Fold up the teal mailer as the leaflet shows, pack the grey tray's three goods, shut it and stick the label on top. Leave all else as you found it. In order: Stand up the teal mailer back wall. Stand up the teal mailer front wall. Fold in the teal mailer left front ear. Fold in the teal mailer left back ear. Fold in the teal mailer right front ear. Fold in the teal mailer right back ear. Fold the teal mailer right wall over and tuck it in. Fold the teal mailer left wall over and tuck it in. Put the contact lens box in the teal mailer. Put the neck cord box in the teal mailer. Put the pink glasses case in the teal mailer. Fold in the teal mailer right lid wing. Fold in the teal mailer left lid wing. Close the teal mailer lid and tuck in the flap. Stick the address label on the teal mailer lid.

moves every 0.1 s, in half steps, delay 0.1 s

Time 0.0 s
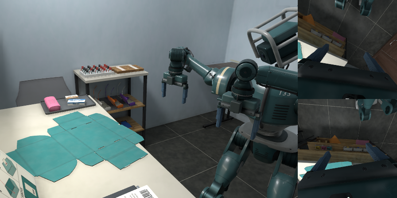C522 R536605517499600499574500433110e553564589 L579598427500600500575500433110e648553397

hold
R500494500 L500494500
R500482500e500482500 L500482500e500482500
R500464500e500464500 L500464500e500464500
R500452500e500454500 L500452500e500454500
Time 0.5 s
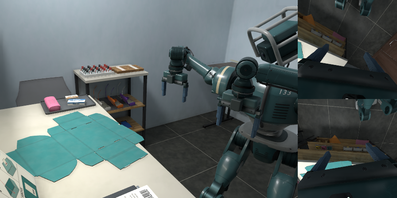C522 R536602517499600499574500433110e553563589 L579595427500600500575500433110e648552398

R500448500e498456498 L500448500e500454502
R500454500e500458500 L500454500e500456502
R500458500e500460500 L500458500e500458500
R500462500e500460500 L500462500e500460498
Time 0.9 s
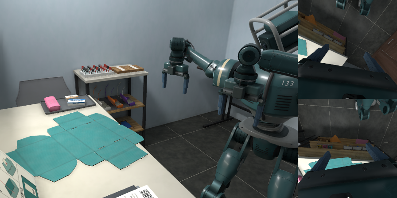C522 R536590517499600499574500433110e553551589 L579584427500600500575500433110e648540398

R500470500e502460502 L500470500e500462496
R500486500e502474502 L500486500
hold
hold
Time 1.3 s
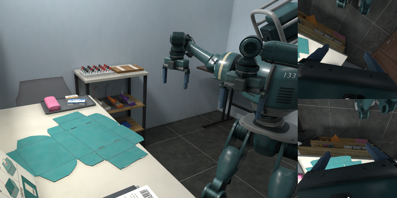C522 R536587517499600499574500433110e553546590 L579580427500600500575500434110e648535397

hold
hold
hold
B501498499
B501496498
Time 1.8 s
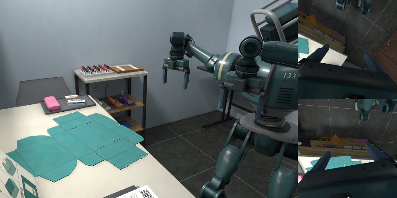C522 R536587517499600499574500433110e553546590 L579580427500600500575500434110e647535397

B502492497
B503489496
B505486495
B506483493
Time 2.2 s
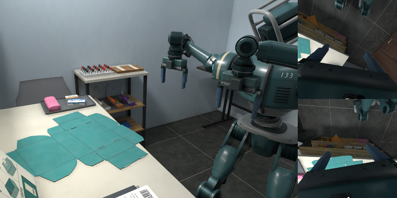C522 R533587520499600499574500432110e550546593 L575580429499600500574500433110e642535399

B506479492
B507477491
B508474490
B509472489
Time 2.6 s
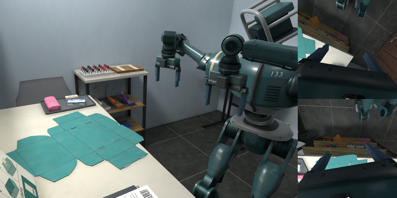C522 R526587526499600499572500431110e545546597 L566580434500600500573500431110e634535403

B509469489
B510467488
B510465487
B511464486
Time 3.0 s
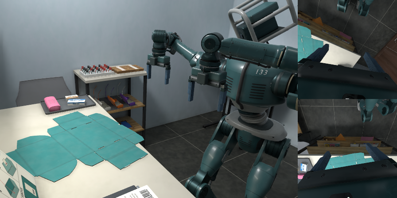C522 R515587536499600499570500429110e536546607 L552580443499600500570500429110e618535409

B511463485
B512462485
B512460485
B512460484
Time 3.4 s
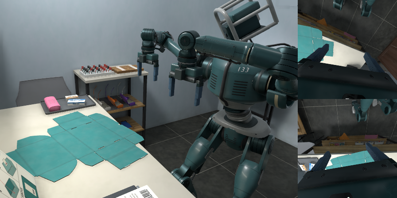C522 R501587548499600499567500426110e526546618 L535580454500600500567500426110e600535417

B512459484
B513459484
B513459485
B512460484
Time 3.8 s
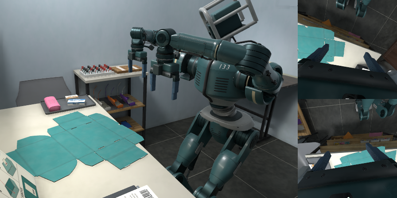C522 R486587565499600499563500422110e513546635 L514580469500600500563500423110e574535430

B511461485
B511462485
B511463486
B511464486
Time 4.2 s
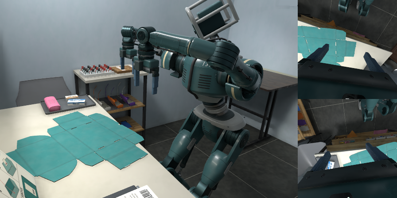C522 R473587580499600500559500420110e503546649 L497580482500600500560500420110e556535441

B511465487
B510467487
B509470488
B508472489
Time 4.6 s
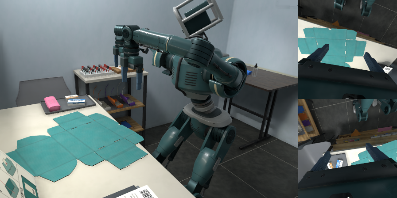C522 R464587592499600500557500418110e497546658 L484580493500600500557500418110e544535449

B508475491
B507478491
B506481492
B505483493
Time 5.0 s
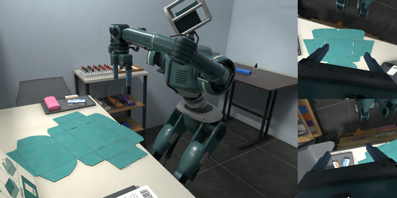C522 R456587602499600500554500416110e492546667 L474580503500600500554500416110e532535457

B505486495
B504489496
B502492497
hold
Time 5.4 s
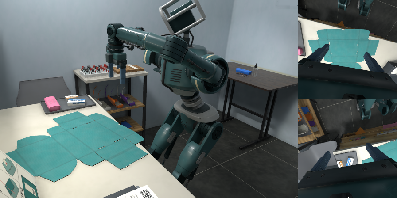C522 R452587608499600500553500415110e488546672 L468580509500600500553500415110e525535461

hold
hold
hold
hold
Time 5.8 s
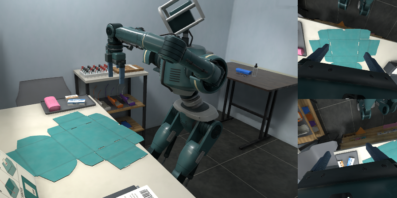C522 R451587609499600500553500415110e488546673 L467580510499600500553500415110e525535462

E501500
E516502
E544507
E579512
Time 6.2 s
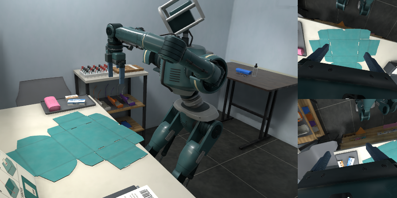C522 R451587609499600500553500415110e488546673 L467580510499600500553500415110e524535462

E609517
E624519
E622519
E602516
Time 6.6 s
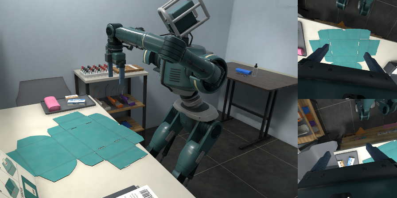C522 R451587609499600500553500415110e488546673 L467580510500600500553500415110e524535462

E567510
hold
hold
hold
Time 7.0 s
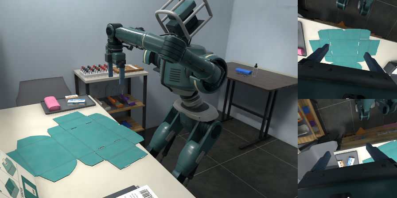C522 R451587609499600500553500415110e488546673 L467580510499600500553500415110e524535462

hold
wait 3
R498500499
R492500498496504500500
R484500495491510499500e492518502
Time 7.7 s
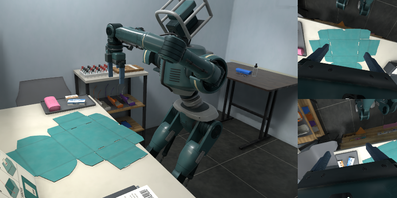C522 R451587608499600499552499414110e488546673 L467580510499600500553500415110e524535462

R475502492487516499500e485528502
R465504488483520497500e478536501
R456506483480524495500e476542502
R450510479477528491500e467550497
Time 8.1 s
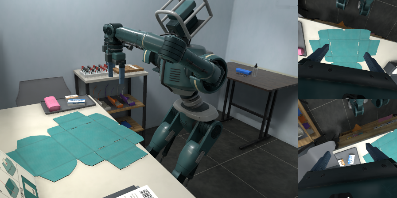C522 R445587607500599489541490409110e485551673 L467580510499600500553500415110e524535462

R444514476475530487500e459554490
R441524470475532483500e454558484
R439532461476532478500e446560477
R440542453479530473500e442566465
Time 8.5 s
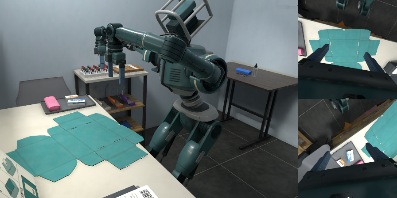C522 R433591601507595470518470406110e477562671 L467580510499600500553500415110e524535462

R441548442483528469500e434562454 Le501500498
R445556432489526468500e433554444
R448556420493524468500e430548430
R455562411499522467500e432538422
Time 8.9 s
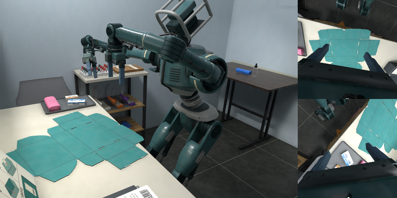C522 R420603586523587457488458410110e460578658 L467580510499600500553500415110e524535462

R461562402507520469500e432528411
R465558398513520470500e435518401
R470554394519518476500e441510393
R475548397525516482500e451496391
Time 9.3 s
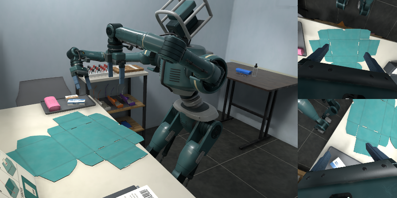C522 R413614567535584459469469410110e450582643 L467580510499600500553500415110e524535462

R480540400529516487500e459484389
R481530407532518493500e469478391
R480522416532518501500e477468393
R479512425533518508500e486464399
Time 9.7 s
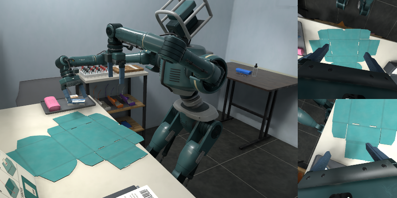C522 R409622546539588473456492411110e441579618 L467580510500600500553500415110e524535462

R477502433532518512500e493460398
R475492443530518516500e502460410
R475482452525518520500e506458420
R473476459524516522500e513460427
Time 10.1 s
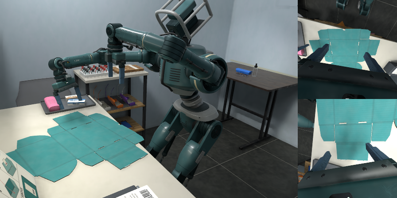C522 R405622533528595489444507417110e439571597 L467580510499600500553500415110e524535462

R475472464520514521500e516462435
R478470471516514521500e515464448
R478470478514512520500
R482472483511510516500
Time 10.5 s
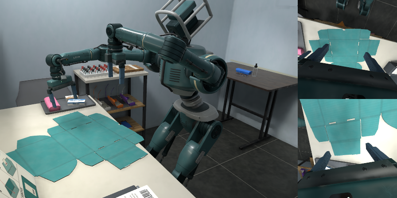C522 R399615525511599502434509426110e443562580 L467580510500600500553500415110e524535462

R489478487507508511500
R493486491504504509500
R497494498501502505500
hold
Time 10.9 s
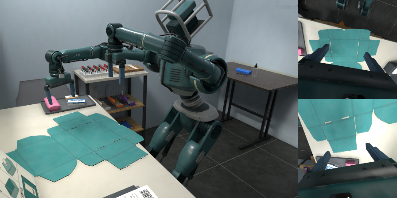C522 R398612523505600505431507428110e445560577 L467580510499600500553500415110e524535462

R500500500
hold
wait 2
R500510500 L504524465501472498500
R500522500 L509548431499442497500
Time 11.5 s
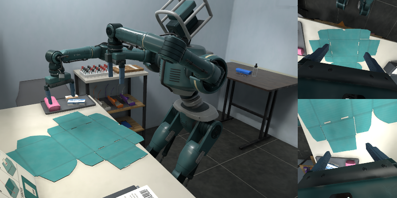C522 R398612523505600505430507429110e445560577 L467580509499600500554500416110e525536460

R500528500 L510562413499428497500
R500526500 L509560415499428497500
R499524502 L511562416500430496500e533520459
R500524500 L510564417500430496500
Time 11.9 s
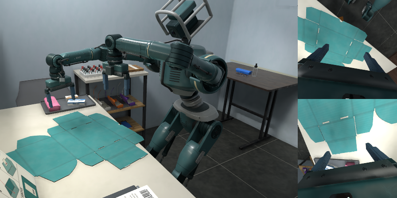C522 R398617523505600505430507429110e444563578 L469592491502600500589499454110e533541450

R500526500 L510568417499430497500
R500526500 L510568417498430496500
R500526500 L511570416498428496500
R500524500 L509572415499428497500
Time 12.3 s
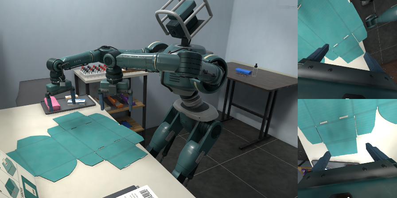C522 R398622523505600505430507429110e444565578 L472605476504600501600496497110e538545445

R500526500 L510572417499430497500e525526478
R500526500 L510574417499432497500
R500526500 L509576419499432497500
R500522500 L508572423499436497500
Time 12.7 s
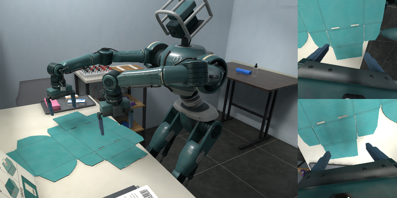C522 R398628523505600505430507429110e444568578 L474622456505600504585494552110e544554439

R500514500 L505546452499460497500
hold
R500500500
L499498502499500502500
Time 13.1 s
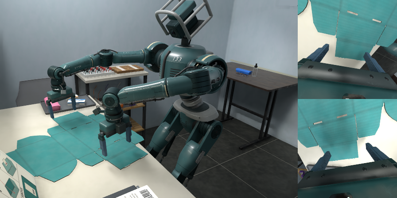C522 R398630523505600505430507429110e444569578 L475630448505600505570493571110e545557438

L500500500
hold
R499506502 L500506500
R498536508 L497536501500502500500
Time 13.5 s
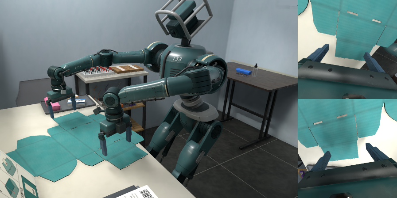C522 R398630523505600505430507429110e444569578 L475630448505600505569493572110e545557438

R495566516500502500500 L497566501
R498566515 L499568502
R504546509 L502546504500502500500
R525522513500502500500 L506522513
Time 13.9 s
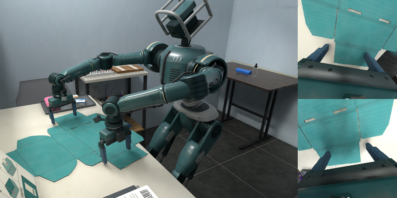C522 R397642526505600505430507429110e443575580 L475642448505600505570493571110e543562438

R547516523501504498500 L512514523
R561514534503506495500e483482571 L519512530503504495500
R566512542504506493500 L528510531506510494500
R564512545507508492500 L531510526506512494500
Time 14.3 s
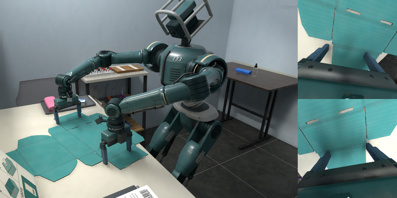C522 R403642529502600502427503432110e440572590 L476642450503600502570496571110e544562438

R564512545507510492500 L533510522506514494500e512494495
R564512545507510492500 L536510521506514494500e513498494
R562510544507510492500 L538510522506512494500e513500494
R562512544507508492500 L536508521505512491500e513504494
